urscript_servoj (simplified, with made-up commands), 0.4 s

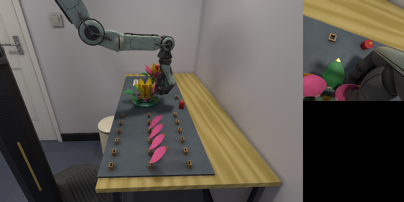R joints 22 20 65 -3 -86 38, 547 -154 105, -33 49 -81, 39 -71 -59, 1, tips 20 45 149, 31 67 150, 8 64 150, -13 50 70. Torso joints 840. Base. Camera -52 -815 509, 56 68 -47, 77 -64 0
servoj([0.3756, 0.3541, 1.1423, -0.0463, -1.5079, 0.6592])
rq_move(253)
set_thumb([0.020, 0.045, 0.149])
set_index([0.031, 0.067, 0.150])
set_middle([0.008, 0.064, 0.150])
set_ring([-0.013, 0.050, 0.070])
set_torso([0.840])
set_base([0.000, 0.000, 0.0000])

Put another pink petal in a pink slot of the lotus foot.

servoj([0.3899, 0.3671, 1.1428, -0.0448, -1.5339, 0.6479])
rq_move(209)
set_thumb([0.020, 0.037, 0.149])
set_index([0.031, 0.076, 0.150])
set_middle([0.008, 0.077, 0.150])
set_ring([-0.013, 0.049, 0.077])
set_base([0.000, 0.000, 0.0004])
